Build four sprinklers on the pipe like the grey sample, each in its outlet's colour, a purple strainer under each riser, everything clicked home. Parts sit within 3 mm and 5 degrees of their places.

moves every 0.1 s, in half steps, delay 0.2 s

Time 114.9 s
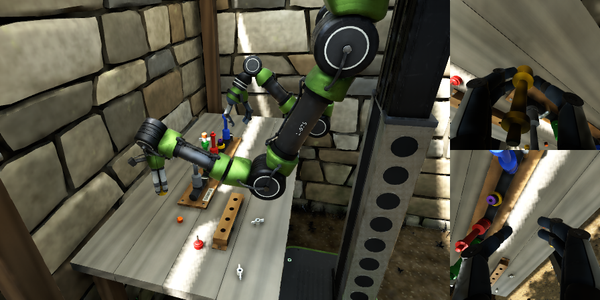C529 R509624528504600502592496539041t500470645i512529646m488529646e588621513 L439641449500600499472501596023t500519644i512480646m488479646e524614415

R538528456497452501500 L525456635500508500500
R538526456498452499500 L529458634501508498500
R540526456500452500500 L534460633500508500500
R542526457500450500500 L538464633498508499500
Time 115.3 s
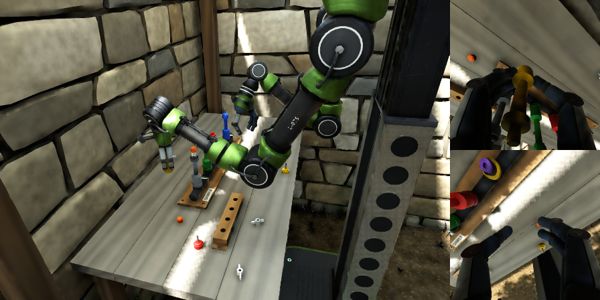C529 R516630520502600502577497563041t500470645i512529646m488529646e597621511 L442634472500600498476502597023t500519644i512480646m488479646e519611424

R542526457497450501500 L545466631
R544526456497450501500 L554468630500506500500
R547526454497452501500 L562472626500506500500
R550528456497452501500 L572478621
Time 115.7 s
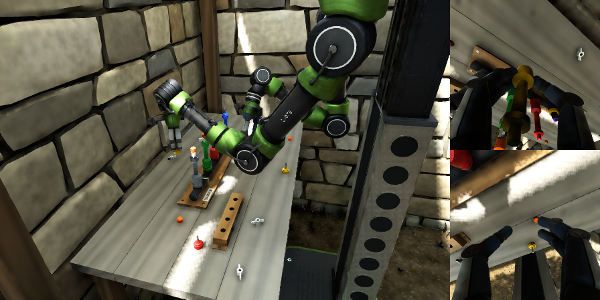C529 R522634513502600502556497583041t500470645i512529646m488529646e604620509 L448628494501600496481504598023t500519644i512480646m488479646e517606435

R555528455498452499500 L582486616498504499500
R561530455498452499500 L594494605
R566530454498452499500 L604506593500504500500
R576534456498452499500 L611518579
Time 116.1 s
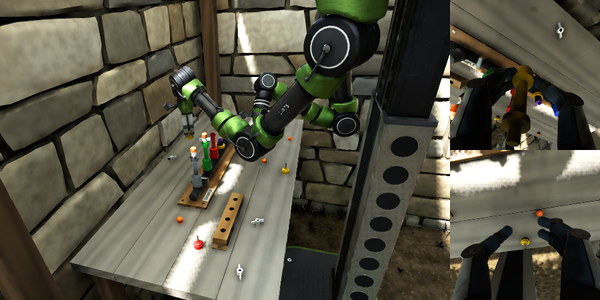C529 R530639506501600502531498595041t500470645i512529646m488529646e613618509 L459624515501600496483504598023t500519644i512480646m488479646e519603446

R584536456498452499500 L610530562500502500500
R586536463498458499500 L598540541
R579532471498466499500 L580546524
R560526484498478499500 L553546511500502500500
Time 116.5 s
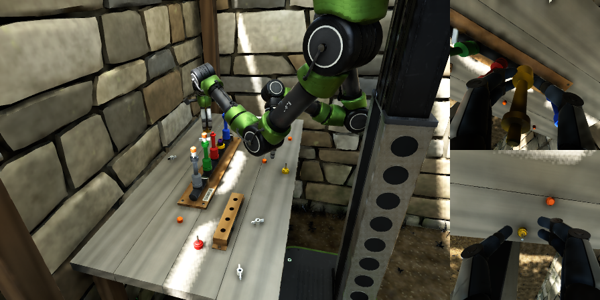C529 R542645499500600501503499600041t500470645i512529646m488529646e624615511 L476626530501600495485505599023t500519644i512480646m488479646e526603451

R541522490498486499500 L530542504
R523514495 L513528500
R511508497
L501502498
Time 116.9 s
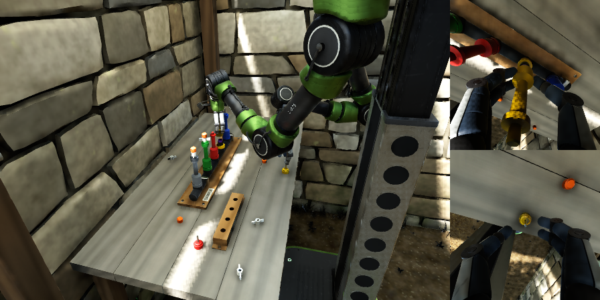C529 R553650495500600500487500599041t500470645i512529646m488529646e635610513 L487634534501600494486506599023t500519644i512480646m488479646e532606450

hold
Lt500471485m500530486
hold
hold
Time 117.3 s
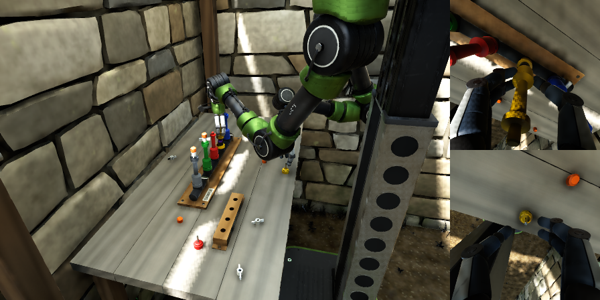C529 R554651495501600500486500599041t500470645i512529646m488529646e637609513 L488636534501600494486506599023t500519644i512480646m488479646e533607450

hold
R499500496 L500498494
hold
R499500496
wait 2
R501516498 L503504499
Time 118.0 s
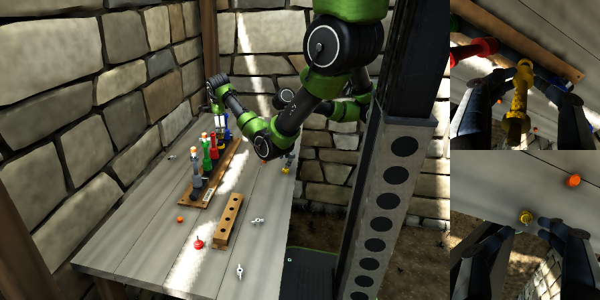C529 R554651495501600500486500599041t500470645i512529646m488529646e636609513 L487636533501600494486506599023t500519644i512480646m488479646e533607449

R501534498 L504512499
R503554499 L505520497
R503560499 L503526497
R503554499 L501532496
